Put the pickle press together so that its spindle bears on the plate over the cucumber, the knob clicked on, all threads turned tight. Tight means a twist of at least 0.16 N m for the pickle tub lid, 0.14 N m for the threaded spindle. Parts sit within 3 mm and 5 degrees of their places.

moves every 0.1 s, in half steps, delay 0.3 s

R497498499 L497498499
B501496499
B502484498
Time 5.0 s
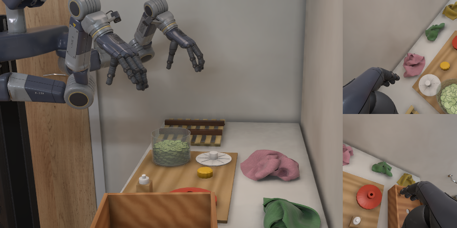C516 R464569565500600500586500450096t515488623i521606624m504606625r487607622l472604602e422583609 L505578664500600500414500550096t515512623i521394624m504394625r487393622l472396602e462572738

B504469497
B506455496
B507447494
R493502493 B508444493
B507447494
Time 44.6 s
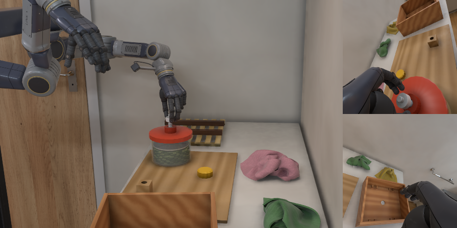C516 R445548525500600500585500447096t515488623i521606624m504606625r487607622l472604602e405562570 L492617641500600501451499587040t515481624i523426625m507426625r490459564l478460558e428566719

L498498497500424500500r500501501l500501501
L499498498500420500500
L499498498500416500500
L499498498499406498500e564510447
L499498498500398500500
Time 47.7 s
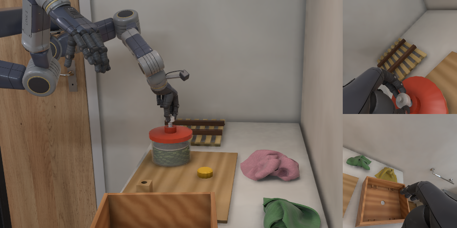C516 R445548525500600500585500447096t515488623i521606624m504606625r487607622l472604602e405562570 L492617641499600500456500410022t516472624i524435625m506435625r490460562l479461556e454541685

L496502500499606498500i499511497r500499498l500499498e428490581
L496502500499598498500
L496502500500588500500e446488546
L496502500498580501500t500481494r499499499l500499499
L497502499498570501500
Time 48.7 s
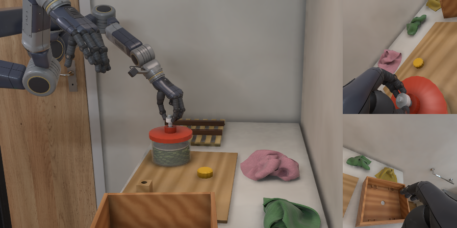C516 R445548525500600500585500447096t515488623i521606624m504606625r487607622l472604602e405562570 L492617641499600501417499556021t515472624i524436625m506435625r490458556l478459551e429538716

L498502501498572501500e518578495
L498502501500588500500
L498502501500602500500e556546455
L498502501501606502500
L499502498501608502500e575510421
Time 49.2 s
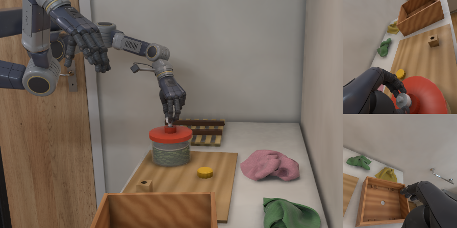C516 R445548526500600500585500447096t515488623i521606624m504606625r487607622l472604602e405562570 L492618641500600500463500593021t515472624i525436625m506435625r490457556l478458550e429555719

L499502498501608502500
L497502499500602500500e564496411
L497502499500582500500
L499500498501560502500
L499500498501532502500
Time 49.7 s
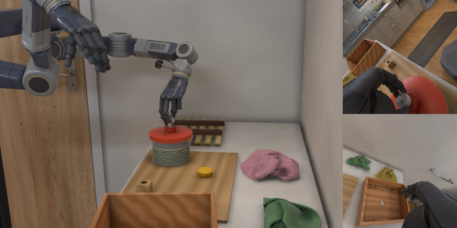C516 R446548525500600500585500447096t515488623i521606624m504606625r487607622l472604602e405562570 L492618641501600500556499583021t516472624i525436625m506435625r490457556l478458550e446562702

hold
L497500499i497512496
hold
hold
hold
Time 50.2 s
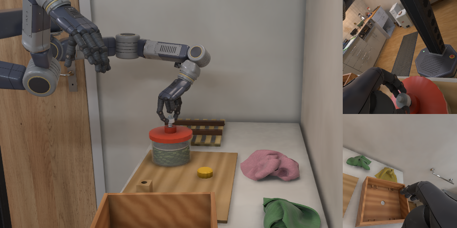C516 R445548525500600500585500447096t515488623i521606624m504606625r487607622l472604602e405562570 L492618641500600500587500549021t516472624i525436625m506435625r490457556l478458550e453561690

Le500516496
Lt499483495i498510497m500507497e502530492
L499500498500494500500t500493498i499504499m500503499
L499498498500484500500t500501500i500499500m500499500e497504507
L497498499500474500500t500502500i500498500m500498500
L497496499502464499500t500503500i500498500m500497500e485498529
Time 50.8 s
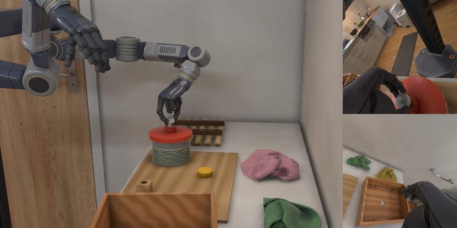C516 R445548526500600500585500447096t515488623i521606624m504606625r487607622l472604602e405562570 L492618641500600500587500549022t516472624i524435625m506435625r490457556l478458550e453564690

L497496499502438499500t500504500i500497500m500497500
L496498500500412500500t500506500i500493500m500494500r500502504l500501503
L494498502500398500500t500504500
L496496500499394498500r500502507l501502506
L496496500499392498500r500500504l501501503e429504567
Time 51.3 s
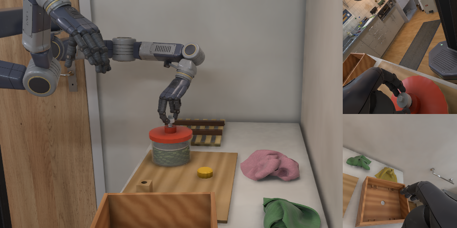C516 R446548525500600500585500447096t515488623i521606624m504606625r487607622l472604602e405562570 L492618641500600501561499579031t515477624i524431626m506431625r490457556l478458551e449565698

L497498499498394501500r500500504
L496498498497404499500l500500502e450466544
L496498498499416498500r500500502
L497498499500424500500t500501501r500500502
Re500498500 L496498498500426500500l500500502e498468504
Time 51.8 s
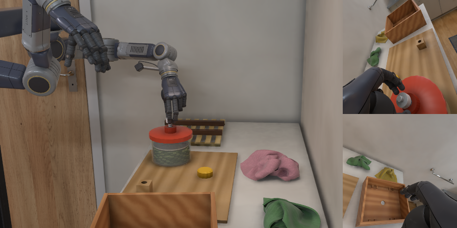C516 R445548526500600500585500447096t515488623i521606624m504606625r487607622l472604602e405562570 L492618641499600500468499595039t515480624i524426626m506427625r490459563l479460556e430568717

L496498498500428500500m500499500r500501501
L497498499500428500500l501500501
L499498498500422500500
L499498498499416498500
L499498498499410498500
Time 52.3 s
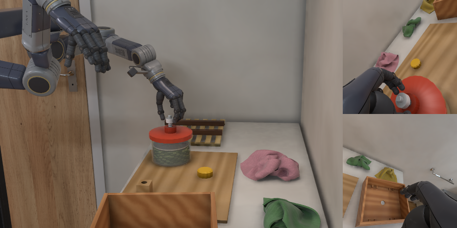C516 R445548525500600500585500447096t515488623i521606624m504606625r487607622l472604602e405562570 L491618641499600501414499552040t515481625i524426626m506426625r490460566l478461559e426557721

L499498498500402500500e572514435
L499498498500394500500
L499498498502392499500e575516409
L497500499501394502500e568494402
L497500499502394503500e558458406
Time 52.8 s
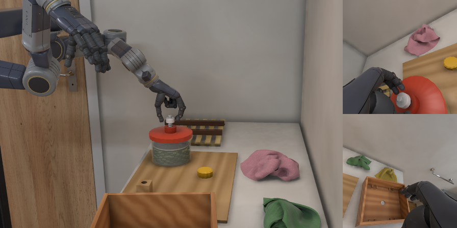C516 R446548525500600500585500447096t515488623i521606624m504606625r487607622l472604602e405562570 L492618641500600499404500471040t515481625i524426626m506426625r490460566l479460559e439559711

Re500498500 L497498499501392502500e547436406
L497496499501392502500e534432412
L497496499500404500500e523446424
L499496498500424500500e511454443
L497498499500450500500e506470461
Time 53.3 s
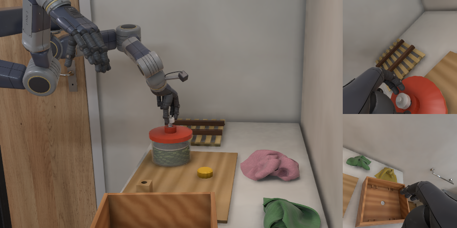C516 R446548525500600500585500447096t515488623i521606624m504606625r487607622l472604602e405562570 L492618641500600500473500404040t515481625i524426626m506426625r490460566l479460559e455553687

L497498499500478500500
L496498500
hold
hold
L497498499500504500500t500490500i500510500m500508501e500492496
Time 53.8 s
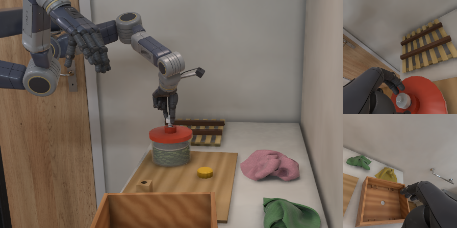C516 R446548525500600500585500447096t515488623i521606624m504606625r487607622l472604602e405562570 L492618641500600500522500403040t515481625i524426626m506426625r490460566l479460559e458543675

L497498499500508500500t500487500i500513500m500512501e498486494
L496498498500508500500t500488500i500509500m500512500e499486491
L496498498500510500500t500500499i500502499e498488494
L496502498500520500500t500492497i499506498m500504497r500500499e497488499
L497504499500536500500t500483495i498511497m500508496r500500497l500500498
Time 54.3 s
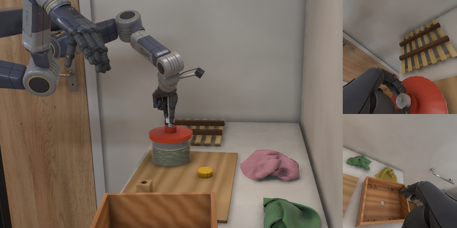C516 R446548525500600500585500447096t515488623i521606624m504606625r487607622l472604602e405562570 L492618641500600500519500402024t515473625i524434626m506434626r490460566l479460559e457541674

L496502498500566500500t501476492i498513496m500510495e492510536
L494502499500592500500r500500497l501500497e485526566
L496502500500604500500t501478493r500500497e478530581
L496502500499606498500r500500497l501500498e467520585
L497502499497608499500m499510496r500500497l500500498
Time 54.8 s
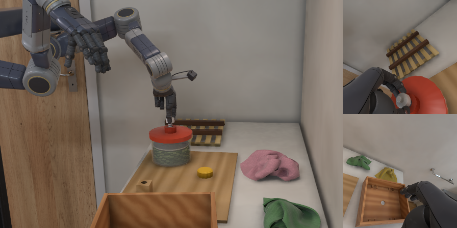C516 R446548525500600500585500447096t515488623i521606624m504606625r487607622l472604602e405562570 L492618641500600500480500402022t516472624i524435626m507435625r490460563l479460557e456539678

L497500499500608500500
L497500499500608500500r500499497l500500498
L496502500500606500500e431490577
L496500500499596498500t500478493l500499498
L496502500500586500500e449484542
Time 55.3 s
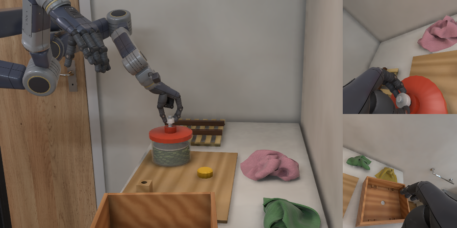C516 R445548526500600500585500447096t515488623i521606624m504606625r487607622l472604602e405562570 L492618641499600500407500464022t516472624i525435625m506435625r490460559l479460554e446542700

L496502500498576501500r499499499
L496500500498566501500e473502522
L497500502499560498500l500499499
L498502501499558498500r500499499
L498500501500560500500
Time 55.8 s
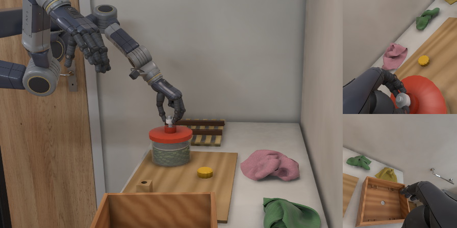C516 R446548525500600500585500447096t515488623i521606624m504606625r487607622l472604602e405562570 L492619641499600501410499543022t515472624i525435625m506435625r490459557l479459552e431538715

L498500501500564500500
L498500501498566501500
L498500501500574500500e521568489
L498502501500590500500
L497502499500604500500e561546447
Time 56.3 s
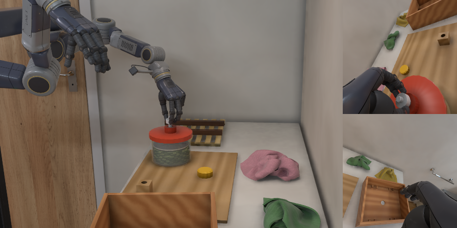C516 R445548525500600500585500447096t515488623i521606624m504606625r487607622l472604602e405562570 L492619641500600500447500585022t515472624i525435625m506435625r490458556l478458551e428550720

L499502498500608500500
L499502498502608499500e576506418
L497502499501608497500e574492412
L499500498500598500500
L499500498502580499500
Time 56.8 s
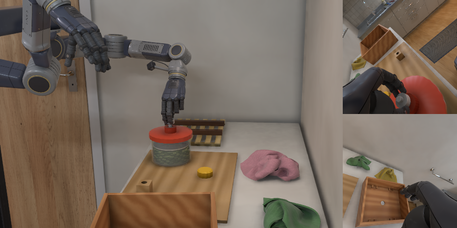C516 R446548526500600500585500447096t515488623i521606624m504606625r487607622l472604602e405562570 L492619641499600500533500594022t515472624i525435625m506435625r490458556l478458551e439563710

L497500499502554499500
L497500499502526499500
hold
hold
hold
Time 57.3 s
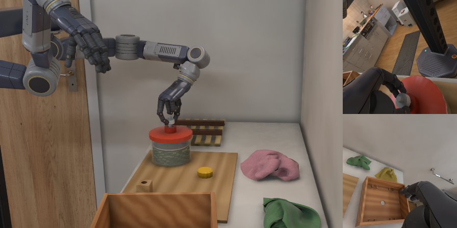C516 R446548525500600500585500447096t515488623i521606624m504606625r487607622l472604602e405562570 L492619641500600499587501550022t516472624i525436625m506435625r490458556l478458551e453562691

hold
Le501514494
Le500522496
L496500498500496500500t500489497i499506498m500505498
L496498498500488500500t499500500i500501500m500501500
L497498499500478500500t500501500i500498500m500498500
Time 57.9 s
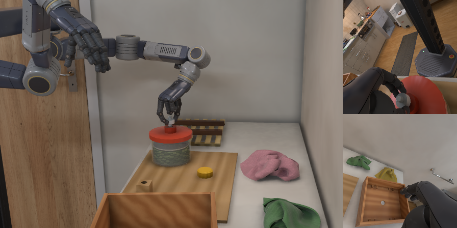C516 R445548525500600500585500447096t515488623i521606624m504606625r487607622l472604602e405562570 L492619641500600500587500549022t516472624i525435625m506435625r490458556l478458551e453563690

L497496499500468500500t500502500i500497500m500497500
L497496499502446499500t501503500i500496500m500496500e475504542
L496498500502418499500t501507500i500492500m500493500r500501502l500501501
L497498502500400500500t500505500i499494500r500503503l500501504
L497496502499396498500i499496500r500501506l500501503
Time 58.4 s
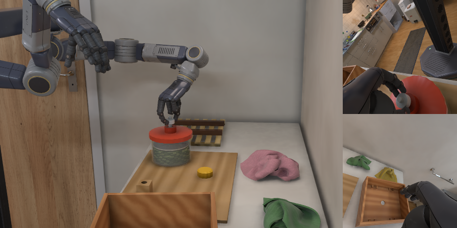C516 R446548525500600500585500447096t515488623i521606624m504606625r487607622l472604602e405562570 L492619641500600500579500562027t515475625i525433625m506433625r490458556l478458551e451566694

L496496500499394498500r500500504l501501505
L497498499499394498500r500500503l500500503e432494560
L496498498500400500500r500500502l500500503
L496498498500412500500r500500502
L496498498497422499500r500500502
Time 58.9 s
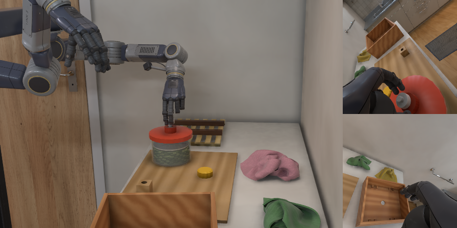C516 R445548526500600500585500447096t515488623i521606624m504606625r487607622l472604602e405562570 L492619642500600501502499600039t515481625i524426625m506426625r490460562l478460555e434570713

L497498499497426499500r500500502l501500501
L497498499500426500500r500500502e506472498
L496498498500426500500l500501501
L498498497500420500500l500501501
L499498498500414500500
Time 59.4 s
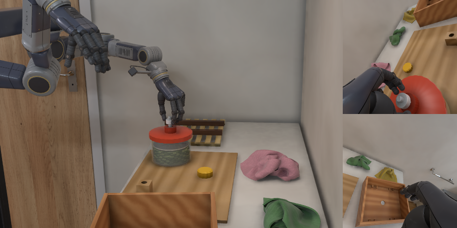C516 R446548525500600500585500447096t515488623i521606624m504606625r487607622l472604602e405562570 L492619641500600500429500570040t515481625i524426625m506426625r490460565l478460558e425562721

L499498498500408500500
L500498500500400500500e572512435
L500498500502394499500
L499498498502394499500e575518409
L496500498501394502500e567504408
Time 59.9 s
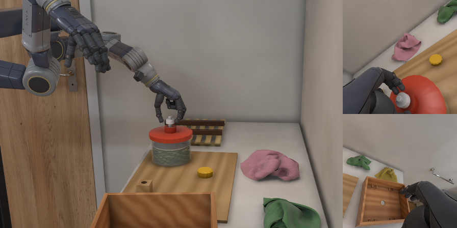C516 R446548525500600500585500447096t515488623i521606624m504606625r487607622l472604602e405562570 L491619641499600500400499502040t515481625i524426625m506426625r490460566l478461560e434563715

L496500500502392503500e561462406
L497498499501392502500e552438410
Re500502500 L497496499503394501500e539434416
L497496499501402502500e526442426
L497496499500420500500e516452443
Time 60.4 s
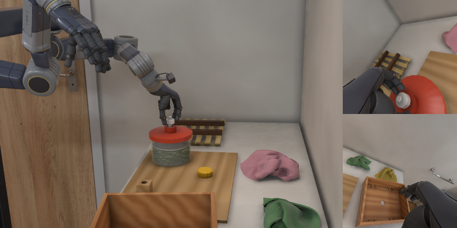C516 R446548525500600500585500447096t515488623i521606624m504606625r487607622l472604602e405562570 L492619641500600499443499418040t515481625i524426625m506426625r490460566l478461560e452562693

L497496499500446500500e507464462
L497498499500476500500
hold
hold
hold
